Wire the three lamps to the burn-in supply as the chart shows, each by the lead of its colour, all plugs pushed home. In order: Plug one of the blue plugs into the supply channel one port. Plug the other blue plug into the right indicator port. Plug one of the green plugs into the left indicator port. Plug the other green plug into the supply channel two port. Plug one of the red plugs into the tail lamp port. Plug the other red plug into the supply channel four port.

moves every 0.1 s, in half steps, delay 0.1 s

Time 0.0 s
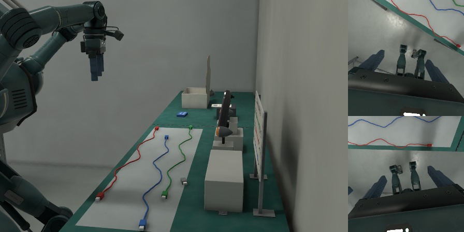C514 R432543555500600501509501400110e400502488 L423546618500600499509500400110e376504675

hold
B502502498
B507507493
B515513487
B523520480
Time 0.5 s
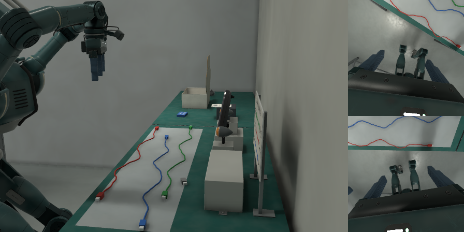C514 R434543555500600501508501400110e400502489 L424546618500600500508500400110e377504676

B530526474
B535530469
B539533467
B540534465
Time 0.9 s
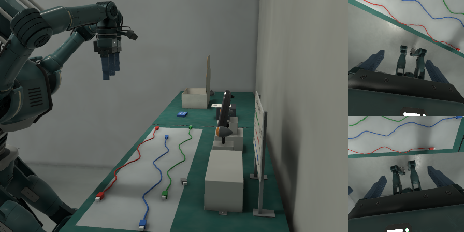C514 R444543559500600501500501400110e405502494 L440546623500600500500500400110e395504683

B540534465
B539533466
B536530469
B531527472
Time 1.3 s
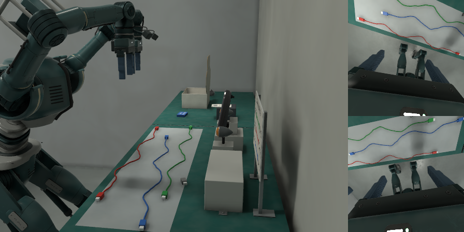C514 R458543563500600501490501400110e413502503 L460546627500600500490500401110e422504691

B525521478
B518516484
B510509491
hold
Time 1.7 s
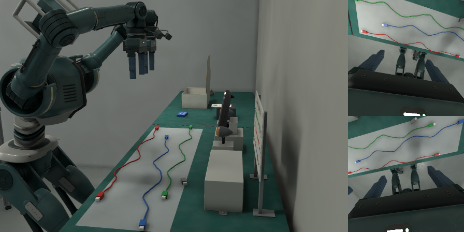C514 R467543565500600501484501401110e418502507 L473547628499600500484499401110e440504694

hold
hold
hold
hold
R501510487499506497460 L503508503499494497460
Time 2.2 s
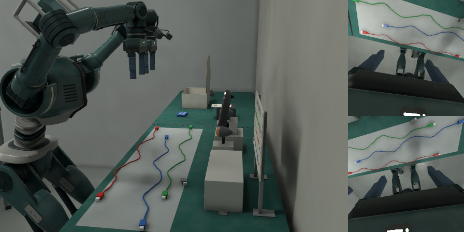C514 R467543565500600501484501401110e418502508 L473546628500600500484500401110e441504695

R503520473500512496460 L505520509500486496460
R506534457499522493460 L509532515499476493460
R508544447497528492460 L512542518500468491460
R509548439496530489460 L512546523500464489460
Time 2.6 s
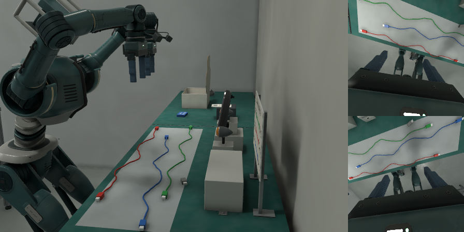C514 R468547560503600500476501403088e417504504 L474550630503600499493499400091e441505697

R508550436496530489461e472516459 L512548523501464487460
R507550435496532489500e470514463 L514546523501464487468
R507550435494532489500 L514546523503464488500
R509550434493532490500 L513548525502464490500e494502508
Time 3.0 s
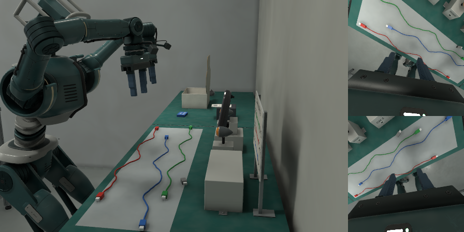C514 R469557547510599496455501411052e411507495 L477560634511599502519500402055e440507701

R507552433493532490500 L513550525503464488500
R507552433493532490500 L513548525505464489500
R506552431492532492500 L513548525507464490500
R507552429492532492500 L512550527506464492500e511514500
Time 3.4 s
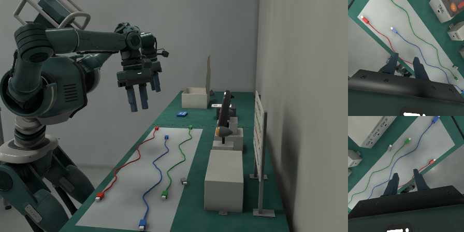C514 R471568533515598488436501424040e407512489 L479570640517598508544499410041e439508703

R507554429490532493500 L512552527507464490500e518526504
R507554429490532493500e495536476 L512552527507464490500e525538507
R508556427490530493500e497548472 L512554527508464492500e527534503
R507558424490530493500e497552472 L511554529508464492500e525530498
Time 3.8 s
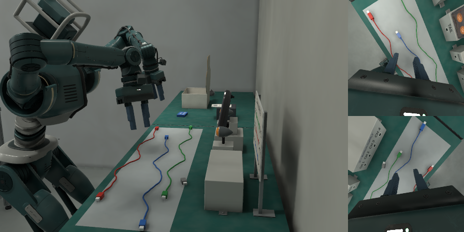C514 R473579518516596478420500441040e405518484 L482581645521596518566500425041e443513703

R506558422490532493500e498552475 L511556529508464492500e526534496
R507558420489532495500e498550480 L511556531510464493500e527532494
R507560420489532495500 L512558532510464493500e527536492
R505560419486532496500e502538490 L512558532510464493500e527542492
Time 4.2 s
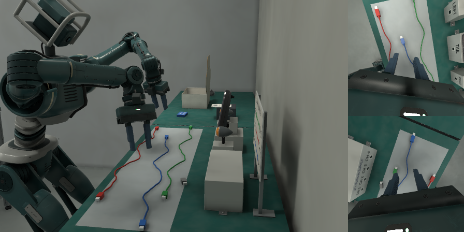C514 R475591502514594469408500460040e404529478 L484593651519594529583500445041e448520702

R504560421488532497500e504542491 L511558531511464496500e526540492
R504562421488532497500 L511558529511464496500e526544492
R505560419488530497500 L509556528511466496500e525548493
R505556424487530499500e515534500 L509556530511466496500e523538488
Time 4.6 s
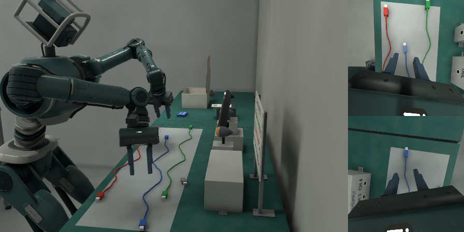C514 R476604485507591458402500483040e405537477 L487605658513591540595500468041e454528701

R503552429489528500500e517538501 L508552527510468498500
R503542444491522500500e516530503 L506540520507476499500
R502528461494514499500e512516503 L503528514504482500500e509526495
R501514483496508498500 L501514507503490499500
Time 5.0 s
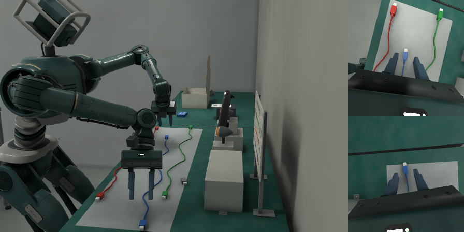C514 R476615470498587451400499503040e408544477 L488615663505587548599500490041e458535698

hold
hold
hold
hold
R502520495 L503518503
